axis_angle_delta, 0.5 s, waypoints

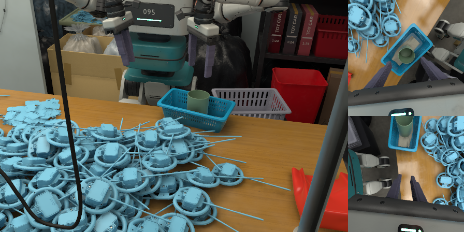R 358 -30 205, 7 25 -97, 97 -25 0, 30. L 389 238 216, 0 0 -100, -79 -61 0, 98. Camera 1611 334 749, -85 -13 -52, -17 99 3

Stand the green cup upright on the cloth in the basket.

done
